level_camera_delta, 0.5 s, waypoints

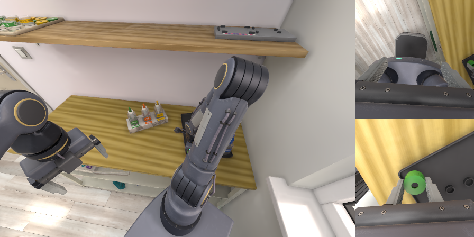R 76 672 369, 0 100 0, 32 0 95, 42. L -258 361 138, 0 100 0, 59 0 81, 110. Base. Head -54 47. Camera 730, 0 74 68, 100 0 0

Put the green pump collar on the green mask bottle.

R349421591500438500495 L500500501500500500500 B500500500 E501500
